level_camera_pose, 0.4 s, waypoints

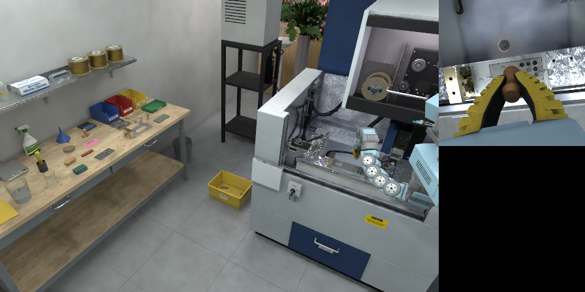R 941 1237 1719, 15 94 31, 90 0 -45, 9. Base. Camera 1429, 0 56 83, 100 0 0
R735809680515594531590500455009 B500500500

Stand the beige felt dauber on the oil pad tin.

R735809680515594531590500455004 B512528553
